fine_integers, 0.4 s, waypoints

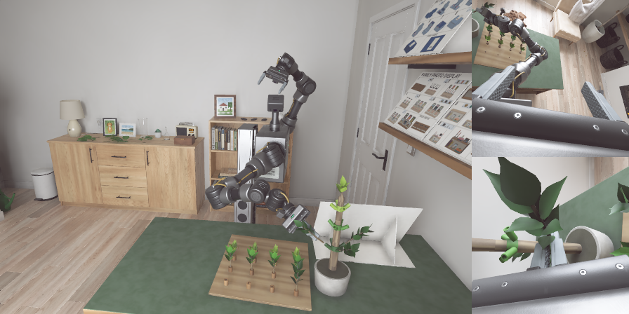R 290 -745 1025, 77 -49 -40, -58 -29 -76, 5. L 29 -175 1533, -32 -74 -59, -93 13 35, 110. Base. Camera 211 -1751 1627, -21 93 -29, 97 23 1
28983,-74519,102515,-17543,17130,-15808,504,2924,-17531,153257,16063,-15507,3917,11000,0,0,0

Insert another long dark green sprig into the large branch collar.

30302,-74137,101271,-17558,17123,-15800,0,2934,-17561,153251,16065,-15507,3913,11000,2,9,-2
